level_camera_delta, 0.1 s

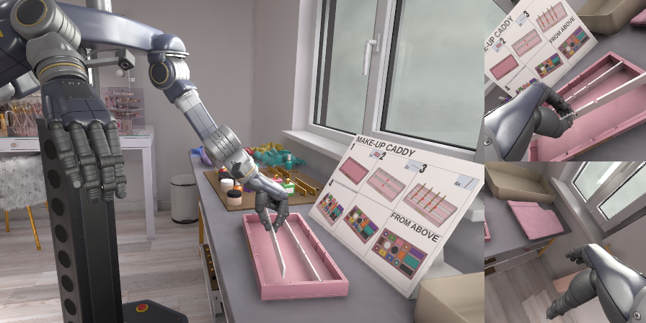R -196 131 411, 0 100 0, 68 0 -73, 96, tips 15 -12 123, 21 106 124, 4 106 125, -13 107 122, -28 104 102. L 80 329 696, 5 100 1, -99 5 -11, 0, tips 15 -38 124, 23 -52 126, 6 -53 125, -10 -42 56, -22 -42 51. Base. Camera 1143, 1 24 97, 100 -2 0

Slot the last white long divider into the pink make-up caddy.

R500500500500500500500 L501504501499497497500t501489496i498507497m499506497r500501501l501500500 B500500500
